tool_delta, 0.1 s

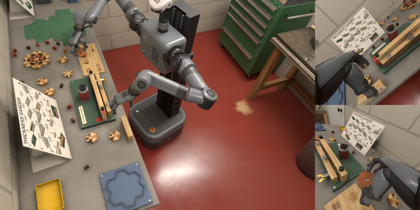R -405 1069 1194, 25 95 -18, -65 3 -76, 32, tips 16 14 110, 27 80 110, 6 44 66, -13 42 58. L -108 1070 789, 0 100 0, 96 0 28, 76, tips 16 0 124, 28 -92 125, 6 -93 125, -17 -93 121. Base. Camera 1230, 6 80 60, 100 -8 0

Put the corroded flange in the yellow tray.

R500500500500500500486t505527492i498474489m500500500r500500500 L500500500500500500499t500500500i500499500r500500500 B500500513
